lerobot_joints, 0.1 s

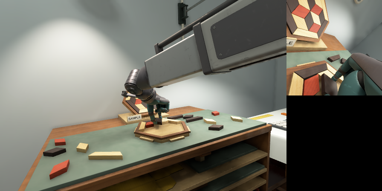R joints -5 77 141 -51 -72 92, 712 -85 888, 7 -20 -98, 29 -93 21, 13, tips 15 21 122, 15 65 123, 7 33 70, -8 29 65, -17 31 57. Torso joints 700. Base. Camera 223 323 1077, 82 -56 -13, -57 -82 -6
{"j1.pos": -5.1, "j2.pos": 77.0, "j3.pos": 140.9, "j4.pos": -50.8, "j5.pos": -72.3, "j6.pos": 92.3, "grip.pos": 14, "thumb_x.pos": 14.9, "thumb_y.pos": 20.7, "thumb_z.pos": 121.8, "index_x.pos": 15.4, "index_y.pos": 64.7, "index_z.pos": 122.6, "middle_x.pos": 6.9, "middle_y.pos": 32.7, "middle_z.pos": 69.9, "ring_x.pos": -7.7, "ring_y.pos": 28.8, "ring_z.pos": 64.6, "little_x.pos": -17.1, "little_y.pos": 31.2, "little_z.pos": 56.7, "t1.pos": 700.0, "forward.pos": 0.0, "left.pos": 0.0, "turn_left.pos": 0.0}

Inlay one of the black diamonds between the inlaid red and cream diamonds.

{"j1.pos": -5.1, "j2.pos": 76.0, "j3.pos": 144.8, "j4.pos": -51.0, "j5.pos": -72.1, "j6.pos": 93.4, "grip.pos": 0, "thumb_x.pos": 15.9, "thumb_y.pos": 33.9, "thumb_z.pos": 118.8, "index_x.pos": 17.3, "index_y.pos": 52.9, "index_z.pos": 119.7, "middle_x.pos": 6.8, "middle_y.pos": 32.4, "middle_z.pos": 70.5, "ring_x.pos": -7.9, "ring_y.pos": 28.6, "ring_z.pos": 64.1, "little_x.pos": -16.6, "little_y.pos": 30.4, "little_z.pos": 57.8, "t1.pos": 700.0, "forward.pos": 0.2, "left.pos": 0.2, "turn_left.pos": 0.0}
